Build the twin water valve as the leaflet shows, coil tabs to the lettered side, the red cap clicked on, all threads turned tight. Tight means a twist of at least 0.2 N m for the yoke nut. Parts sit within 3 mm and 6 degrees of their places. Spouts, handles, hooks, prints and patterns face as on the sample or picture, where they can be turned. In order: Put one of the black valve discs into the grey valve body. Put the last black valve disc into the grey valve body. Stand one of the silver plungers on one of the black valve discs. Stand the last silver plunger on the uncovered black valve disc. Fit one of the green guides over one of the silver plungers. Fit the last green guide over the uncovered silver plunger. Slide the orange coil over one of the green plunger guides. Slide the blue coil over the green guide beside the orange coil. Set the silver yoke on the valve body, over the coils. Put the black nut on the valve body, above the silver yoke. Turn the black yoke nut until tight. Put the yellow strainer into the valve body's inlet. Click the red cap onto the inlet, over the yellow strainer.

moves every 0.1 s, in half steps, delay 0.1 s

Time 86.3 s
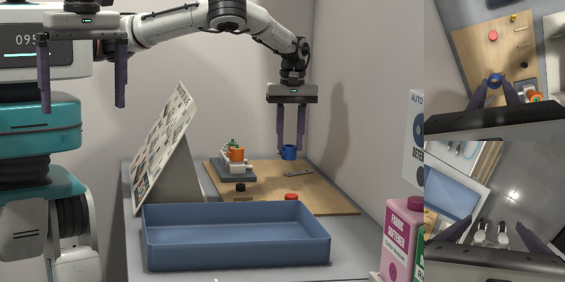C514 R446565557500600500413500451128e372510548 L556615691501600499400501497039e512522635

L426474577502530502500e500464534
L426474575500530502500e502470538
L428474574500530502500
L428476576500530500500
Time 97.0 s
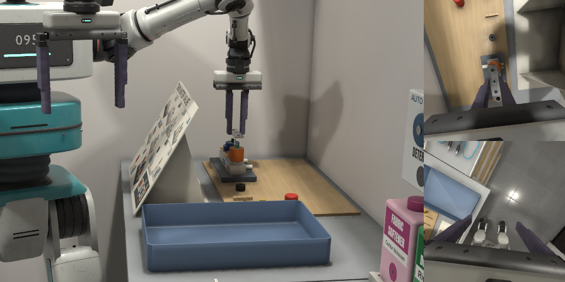C514 R446565557500600500413500451128e372510548 L523614719500600500401500484026e514512652

L500506500
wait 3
L500500500
hold
hold
L498504502
L498510502498502500500
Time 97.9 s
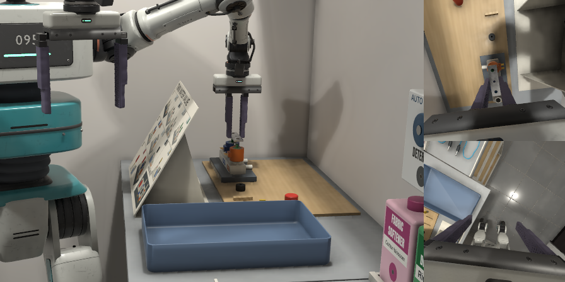C514 R446565557500600500413500451128e372510548 L523615719500600500401500484026e515512653

L500516500
L500520500
L500518500
L500514500
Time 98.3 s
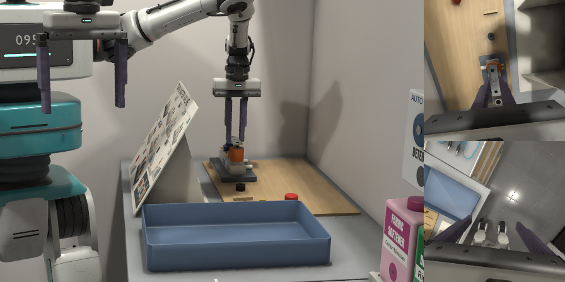C514 R446565557500600500413500451128e372510548 L523618719500600499401500485026e516513655

L500508500
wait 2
L500502500500500500510
L500502500500500500508
hold
